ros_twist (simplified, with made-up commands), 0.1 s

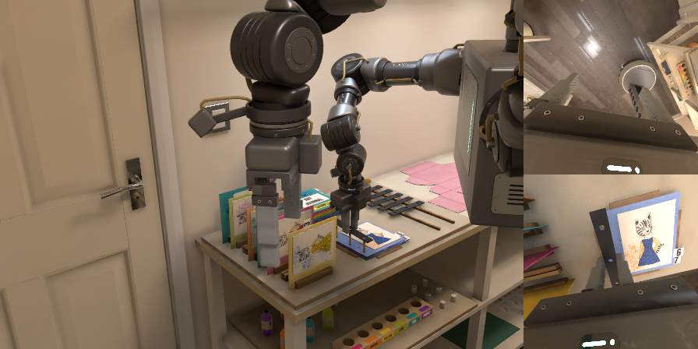R 376 -278 867, 1 -12 -99, -64 -76 8, 21. L 384 502 1247, 0 0 -100, 0 -100 0, 110. Base. Camera 258 1029 1521, 25 -90 -35, -97 -25 -4

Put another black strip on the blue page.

right_twist: {linear: {x: -0.002, y: -0.003, z: -0.024}, angular: {x: 0.00, y: 0.00, z: 0.00}}
right_gripper: {position: 0.000}
left_twist: {linear: {x: 0.000, y: 0.000, z: 0.000}, angular: {x: 0.00, y: 0.00, z: 0.00}}
left_gripper: {position: 0.110}
cmd_vel: {linear: {x: 0.000, y: 0.000}, angular: {z: 0.00}}
